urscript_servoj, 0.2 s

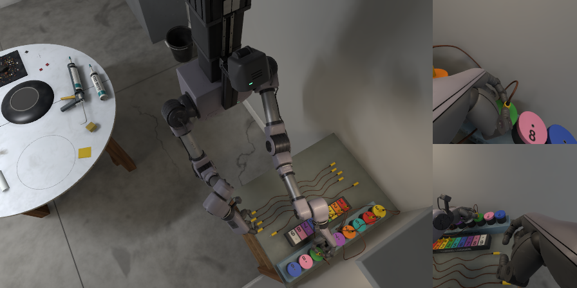R joints 29 -3 120 22 -103 47, 564 -146 206, 8 71 -70, 96 -24 -13, 9, tips 15 30 108, 22 63 109, 5 44 74, -11 40 66, -27 37 59. L joints 60 -17 32 -12 -40 71, 822 29 125, 38 -64 -67, -81 -58 10, 0, tips 16 -36 109, 22 -56 109, 5 -45 63, -12 -43 56, -28 -40 51. Torso joints 513. Base. Camera 599 -344 1367, -33 19 -92, 51 86 -1
servoj([0.5123, -0.0539, 2.0902, 0.3910, -1.7992, 0.8238]) # right
rq_move(232) # right
set_thumb([0.015, 0.030, 0.108]) # right
set_index([0.022, 0.063, 0.109]) # right
set_middle([0.005, 0.044, 0.074]) # right
set_ring([-0.011, 0.040, 0.066]) # right
set_little([-0.027, 0.037, 0.059]) # right
servoj([1.0549, -0.2977, 0.5616, -0.2030, -0.6978, 1.2321]) # left
rq_move(255) # left
set_thumb([0.016, -0.036, 0.109]) # left
set_index([0.022, -0.056, 0.109]) # left
set_middle([0.005, -0.045, 0.063]) # left
set_ring([-0.012, -0.043, 0.056]) # left
set_little([-0.028, -0.040, 0.051]) # left
set_torso([0.513])
set_base([0.000, 0.000, 0.0000])

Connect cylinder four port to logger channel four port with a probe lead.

servoj([0.5106, -0.0542, 2.0945, 0.3910, -1.8029, 0.8252]) # right
rq_move(234) # right
set_middle([0.005, 0.044, 0.073]) # right
set_little([-0.027, 0.038, 0.059]) # right
servoj([1.0478, -0.2967, 0.5551, -0.1995, -0.6948, 1.2306]) # left
set_thumb([0.021, -0.063, 0.091]) # left
set_index([0.020, -0.032, 0.090]) # left
set_middle([0.005, -0.045, 0.062]) # left
set_little([-0.027, -0.040, 0.051]) # left
set_base([0.000, 0.000, 0.0004])
